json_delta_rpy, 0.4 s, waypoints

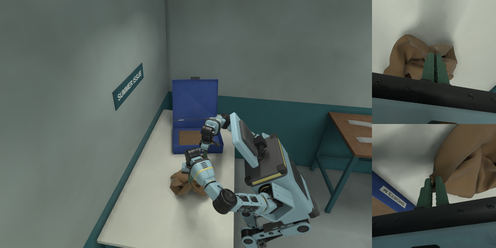R 498 -83 183, 2 0 -100, 18 98 0, 8. L 564 178 195, 4 0 -100, 100 8 4, 3. Base. Camera 426 1208 1292, 13 -82 -55, -99 -16 1

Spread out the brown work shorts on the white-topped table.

{"right": {"position": {"x": 1.3, "y": -36.8, "z": 33.7}, "rotation": {"roll": -0.8, "pitch": -3.7, "yaw": 3.7}, "grip": 0.05}, "left": {"position": {"x": -20.8, "y": 5.8, "z": 31.2}, "rotation": {"roll": -0.6, "pitch": -3.5, "yaw": 4.7}, "grip": 0.01}}
